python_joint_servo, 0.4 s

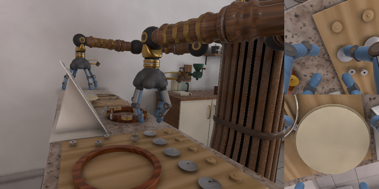R joints 52 91 -90 70 91 -90 -9, 800 -486 992, 0 0 -100, 89 45 0, 195, tips 0 -110 179, 109 0 179, 0 109 179, -109 0 179. L joints 40 85 -92 116 85 -90 11, 590 101 942, 0 -1 -100, -42 91 0, 72, tips 0 46 179, 46 0 179, 0 -45 179, -46 0 179. Torso joints 292. Base. Camera 864 656 1121, -39 -91 -16, -92 39 3
right.servo_j([0.911, 1.586, -1.572, 1.216, 1.582, -1.571, -0.159])
right.gripper.move(0.195)
right.move_thumb(0.000, -0.110, 0.179)
right.move_index(0.109, 0.000, 0.179)
right.move_middle(0.000, 0.109, 0.179)
right.move_ring(-0.109, 0.000, 0.179)
left.servo_j([0.698, 1.488, -1.612, 2.032, 1.476, -1.563, 0.198])
left.gripper.move(0.072)
left.move_thumb(0.000, 0.046, 0.179)
left.move_index(0.046, 0.000, 0.179)
left.move_middle(0.000, -0.045, 0.179)
left.move_ring(-0.046, 0.000, 0.179)
torso.move(0.292)
base.move(0.000, 0.000, 0.000)

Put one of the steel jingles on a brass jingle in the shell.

right.servo_j([0.910, 1.585, -1.573, 1.215, 1.581, -1.570, -0.159])
left.servo_j([0.759, 1.478, -1.635, 2.012, 1.459, -1.553, 0.209])
left.move_middle(-0.001, -0.046, 0.179)
torso.move(0.293)
